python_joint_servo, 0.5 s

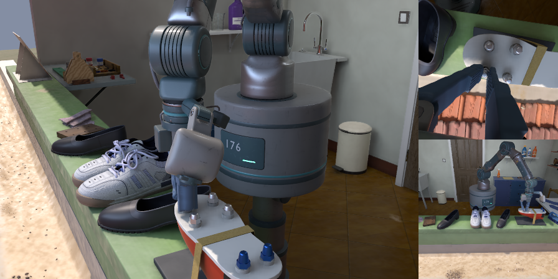R joints -18 43 94 0 43 50, 596 182 145, 0 0 -100, 54 84 0, 12. Torso joints 327. Base. Camera 1059 599 470, -74 -59 -33, -62 79 -1
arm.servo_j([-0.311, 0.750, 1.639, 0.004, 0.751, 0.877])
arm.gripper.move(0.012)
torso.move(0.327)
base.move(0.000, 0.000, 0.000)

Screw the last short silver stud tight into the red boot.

arm.servo_j([-0.301, 0.754, 1.638, -0.004, 0.755, 2.053])
arm.gripper.move(0.009)
